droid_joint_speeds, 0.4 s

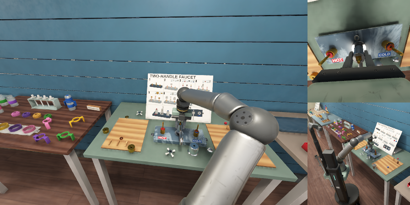R joints -82 -41 -109 95 -40 74 29, 363 -399 93, 0 0 -100, -75 -66 0, 33. Torso joints 376. Base. Camera 2 95 594, 69 -54 -49, -62 -79 0

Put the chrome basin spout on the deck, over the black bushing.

[0.03, 0.06, 0.03, -0.03, 0.06, 0.04, -0.04, 0.60, 0.005, 0.000, 0.000, 0.000]
